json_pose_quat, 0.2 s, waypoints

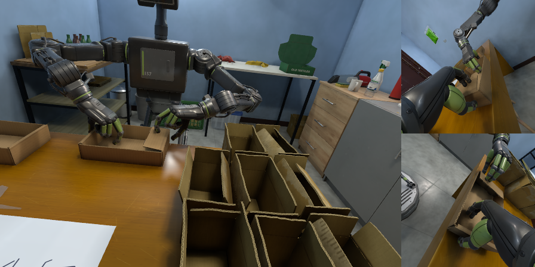R 531 -92 20, 1 -8 -100, 4 100 -8, 60, tips 15 10 124, 24 87 125, 7 83 125, -10 40 66, -21 39 60. L 522 112 58, 22 -48 -85, -20 83 -52, 46, tips 15 -17 124, 24 -80 126, 6 -77 125, -10 -40 66, -22 -39 59. Base. Camera 1134 191 384, -89 5 -46, 0 99 11
{"right": {"position": [0.531, -0.092, 0.020], "rotation": [0.007, 0.022, 0.999, -0.041], "gripper": 0.060, "thumb": [0.015, 0.010, 0.124], "index": [0.024, 0.087, 0.125], "middle": [0.007, 0.083, 0.125], "ring": [-0.010, 0.040, 0.066], "little": [-0.021, 0.039, 0.060]}, "left": {"position": [0.522, 0.112, 0.058], "rotation": [0.082, -0.128, 0.952, -0.265], "gripper": 0.046, "thumb": [0.015, -0.017, 0.124], "index": [0.024, -0.080, 0.126], "middle": [0.006, -0.077, 0.125], "ring": [-0.010, -0.040, 0.066], "little": [-0.022, -0.039, 0.059]}, "base": [0.000, 0.000, 0.000]}

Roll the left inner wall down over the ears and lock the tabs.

{"right": {"position": [0.530, -0.094, 0.010], "rotation": [0.004, 0.022, 0.998, -0.054], "gripper": 0.062, "index": [0.024, 0.093, 0.125], "middle": [0.006, 0.082, 0.126]}, "left": {"position": [0.525, 0.109, 0.049], "rotation": [0.084, -0.100, 0.972, -0.196], "gripper": 0.045, "index": [0.024, -0.077, 0.126], "middle": [0.006, -0.076, 0.125], "little": [-0.021, -0.039, 0.059]}}
